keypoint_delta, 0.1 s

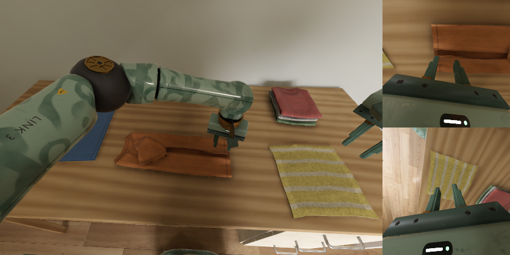R 380 307 201, -1 100 -1, -47 0 88, 28. L 108 464 310, -1 100 -1, -95 0 30, 36. Base. Head 3 50. Camera 1359, 0 77 64, 100 0 0

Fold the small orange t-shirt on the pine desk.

R513501495504499501498499497 L516522501499501495502501510 B500500500 E500500
